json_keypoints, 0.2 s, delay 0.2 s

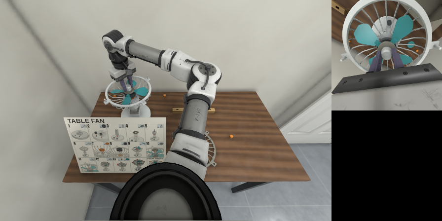R 758 193 254, 0 0 -100, -74 67 -1, 29. Base. Head 0 52. Camera 246 0 702, 62 0 -78, 0 -100 0
{"arm": {"points": [757.3, 194.0, 373.6, 776.0, 177.2, 253.8, 739.7, 209.7, 253.5]}, "base": [0.0, 0.0, 0.000], "head": [-0.001, 0.900]}

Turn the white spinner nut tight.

{"arm": {"points": [757.5, 194.1, 373.6, 758.4, 183.4, 253.7, 757.6, 203.8, 253.6]}, "head": [-0.003, 0.898]}
